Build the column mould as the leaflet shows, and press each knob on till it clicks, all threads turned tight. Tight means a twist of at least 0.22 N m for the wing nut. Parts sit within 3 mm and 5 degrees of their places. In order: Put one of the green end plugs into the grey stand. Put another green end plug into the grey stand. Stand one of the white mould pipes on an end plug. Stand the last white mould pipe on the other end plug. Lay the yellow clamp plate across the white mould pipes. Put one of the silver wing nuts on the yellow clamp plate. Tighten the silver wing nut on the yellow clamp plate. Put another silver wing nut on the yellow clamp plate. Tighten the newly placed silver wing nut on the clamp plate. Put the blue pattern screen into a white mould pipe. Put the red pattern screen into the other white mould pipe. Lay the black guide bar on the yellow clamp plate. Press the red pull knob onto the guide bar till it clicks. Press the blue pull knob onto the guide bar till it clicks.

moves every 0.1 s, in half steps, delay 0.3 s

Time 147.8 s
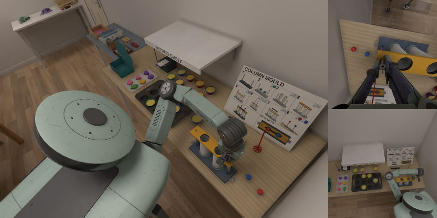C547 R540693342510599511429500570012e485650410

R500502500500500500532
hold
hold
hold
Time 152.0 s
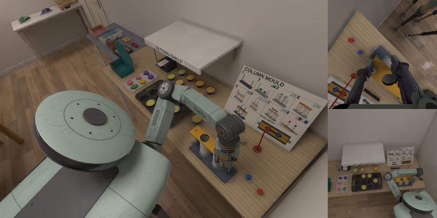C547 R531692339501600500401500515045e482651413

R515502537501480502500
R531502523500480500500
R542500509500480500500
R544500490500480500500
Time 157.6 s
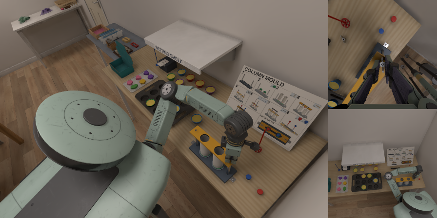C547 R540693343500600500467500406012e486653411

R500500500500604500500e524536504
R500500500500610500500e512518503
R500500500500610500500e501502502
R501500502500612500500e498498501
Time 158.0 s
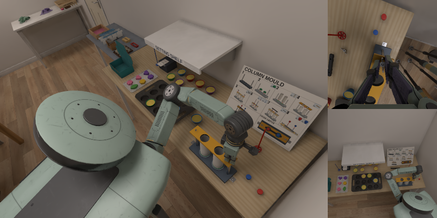C547 R540693343500600500426500432012e490659412

R499498503500610500500e503506501
R499498503500610500500e500502500
R501498502500612500500e496494500
R501498502500610500500e500500500
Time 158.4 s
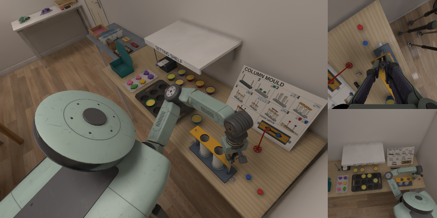C547 R540693342500600500400500504012e490659413

R501498502502610499500e500498500
R501498502502612499500e496492500
R501498502500612500500e498498501
R501498502500604500500e496494500
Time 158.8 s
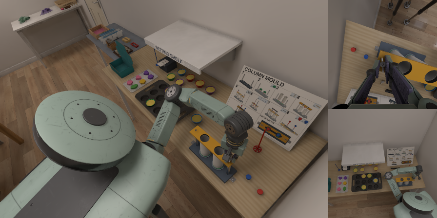C547 R540693342500600500432500574013e490660412

R501498502500568500500
Re496490497
hold
hold
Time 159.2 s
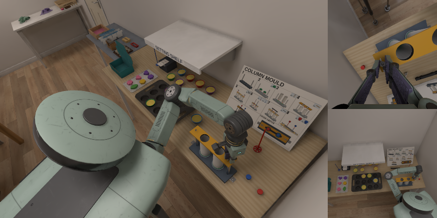C547 R540693343500600499491501600013e489659413

R501500502502504499518
hold
hold
hold
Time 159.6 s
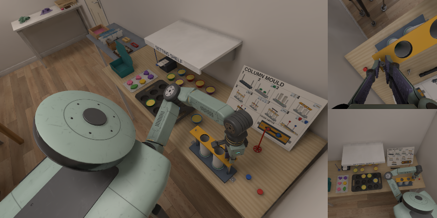C547 R540693343500600499494501600014e489658413

hold
hold
R500498500
hold
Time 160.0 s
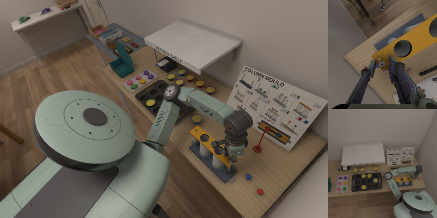C547 R540693343500600499495501600032e489658413

R500496500
R500480500
R502464499
R510458497
R524462495
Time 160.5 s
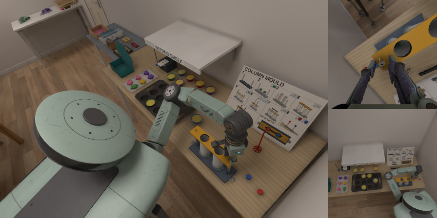C547 R540692343500600500495500600032e489657412

R551474491503502501500
R575490484
R585510479500502500500
R584526480
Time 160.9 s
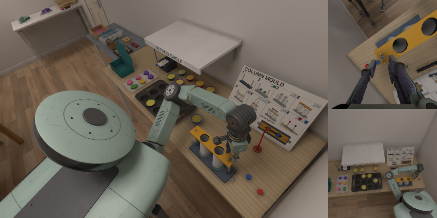C547 R544684342500600500495500600032e493653408

R566530484499502498500
R549526486
R524514491
hold
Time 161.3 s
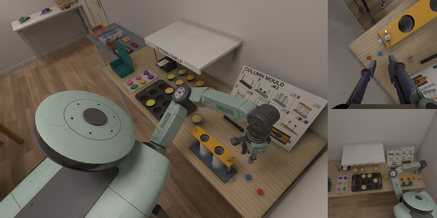C547 R561687339499600500497500600032e504655401

hold
hold
B500502500
B502505500
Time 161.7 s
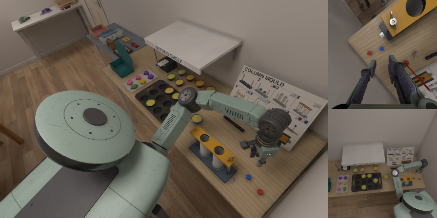C547 R565689337500600500497500600032e506656399

B504511500
B507517500
R499500503 B509523500
B511528500
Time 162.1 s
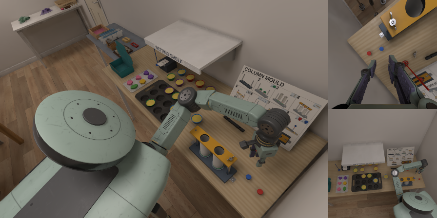C547 R564689338500600500497500600032e504656401

B513533500
B514537500
B515540500
B516542500
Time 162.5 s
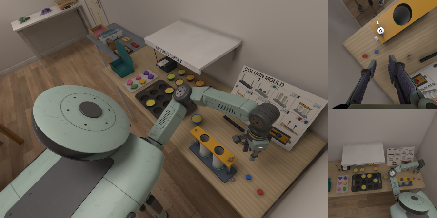C547 R558689347500600500497500600032e497656411

B517543500
B518545500
B518545500
B517544500
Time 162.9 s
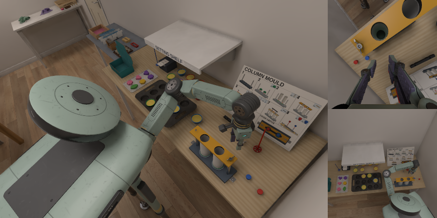C547 R548689361500600500497500600032e487656426

B516541500
B514537500
B513534500
B512532500
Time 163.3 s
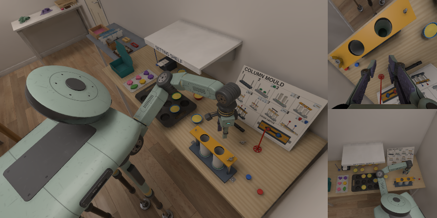C547 R536689378500600500497500600032e475656442

B511526500
B509521500
B506516500
B503510500
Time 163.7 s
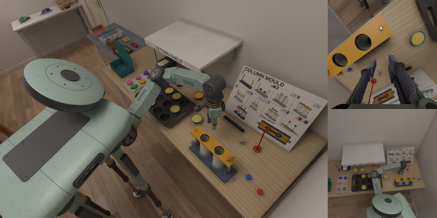C547 R527689390500600500497500600032e467656453

hold
hold
hold
hold
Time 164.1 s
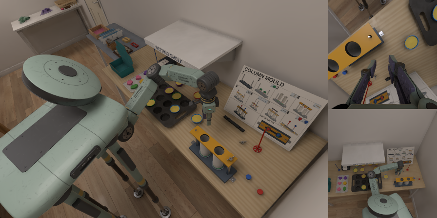C547 R524689395500600500497500600032e464656457

hold
hold
R504502498
R525512492
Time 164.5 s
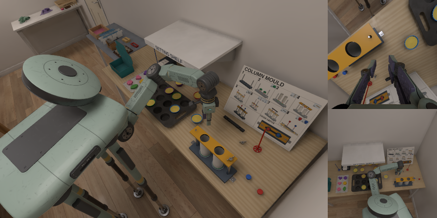C547 R524689395500600500497500600032e465656457

R551524487502502499500
R579536480503502501500
R594544475503502501500
R602552473502502499500
R602554473
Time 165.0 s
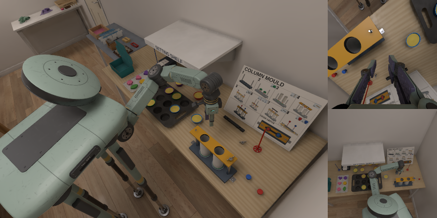C547 R531692393500600501498499600032e471658452

R603556475501502497500
R601558479501504497500
R590566484498504496500
R574572489496502497500
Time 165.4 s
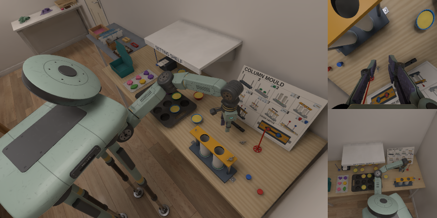C547 R552703388499600501499499600032e484664437

R548572495
R523560498
R507536501
R503512501
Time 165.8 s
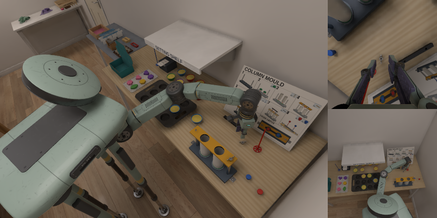C547 R569716385499600500501500600032e491672426

hold
hold
R498516496
R495532494
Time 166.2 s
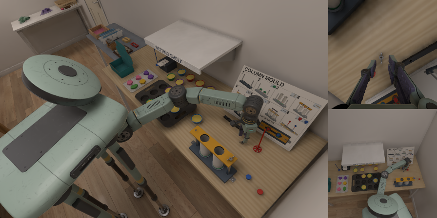C547 R571723385500600500501500600032e491674427

R496542495500502500500
R499540498
R500536500
R500532500
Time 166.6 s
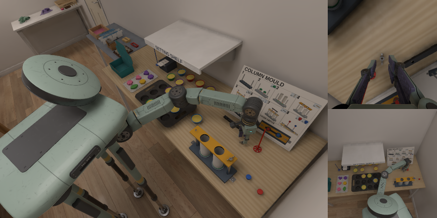C547 R570727384500600500501500600032e491677428

R500518500
hold
hold
R500500500500500500468
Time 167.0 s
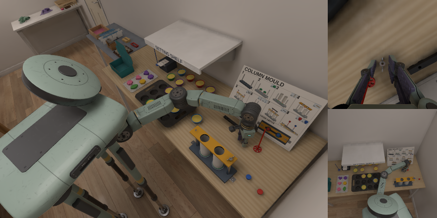C547 R570734384500600500502500600032e492680429

hold
hold
hold
hold
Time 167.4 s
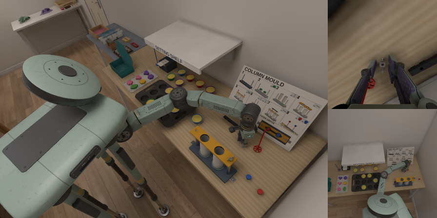C547 R570734384500600500502500600025e492680429

hold
hold
hold
R500496500
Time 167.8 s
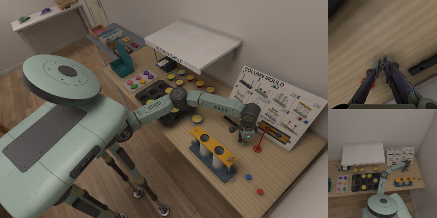C547 R570734384500600500502500600013e492680429

R500474500
R497448499
R479424499500498500500
R459414497502494499500
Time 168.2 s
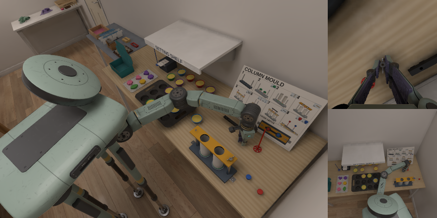C547 R570733384500600500502500600012e492679428

R437414499502492499500
R425422500503490501500
R419426501501490502500
R419428501499488503500
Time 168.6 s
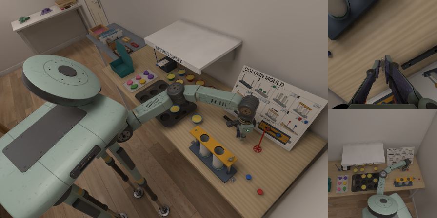C547 R563716384501600501499499600012e488670433

R418426504499488503500
R416424505499488503500
R416426505499490503500
R416430505499488503500
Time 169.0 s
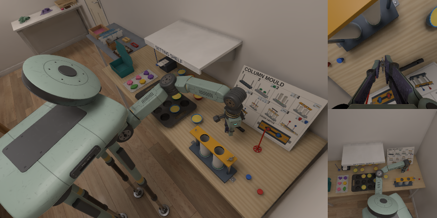C547 R546701384501600501491499600012e480661442

R415430507499488503500
R413432508499488503500
R412432507499488503500
R418440504499490503500
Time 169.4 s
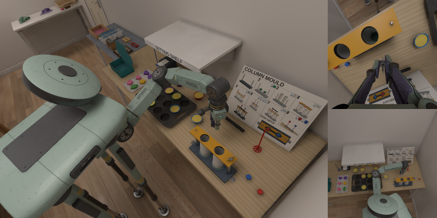C547 R528686385501600501483499598012e471653448

R436464504499492503500
R453492505499494503500
R474520501498496501500
R489536501
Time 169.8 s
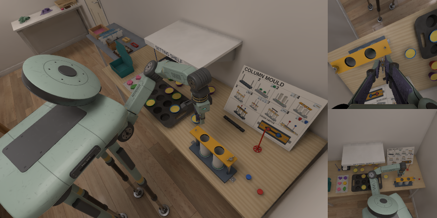C547 R512674386501600500476500597012e462646453

R498528501
R500512500
hold
hold
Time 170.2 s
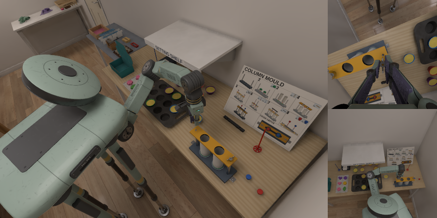C547 R509679386500600500474500597012e460648456

R498520501
R497540499
R498554501
R500550500
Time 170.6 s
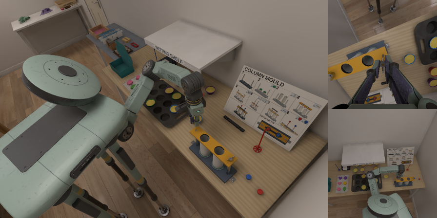C547 R508681386500600500474500597012e460649457

R500536500
R500522500e497502504
R500514500
R500512500
